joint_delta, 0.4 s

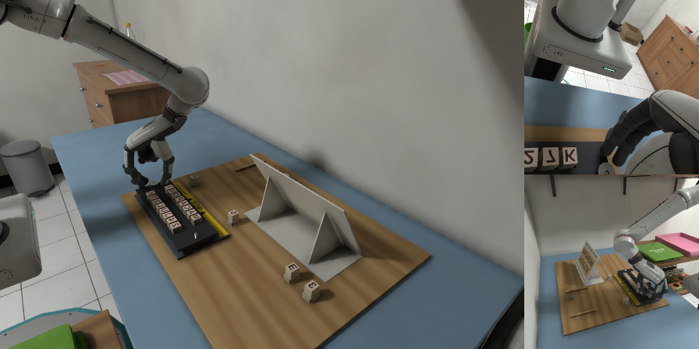R joints 7 26 98 -19 109 168, 487 -7 56, 0 0 -100, -83 56 0, 38, tips 22 37 176, 33 98 178, 9 95 177, -14 57 92, -30 56 83. Torso joints 424. Base. Camera 295 -808 511, 51 71 -49, 82 -58 0

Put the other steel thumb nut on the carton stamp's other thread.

R500494492488520491503t499498501i500500500m500502501r500500501l500500501
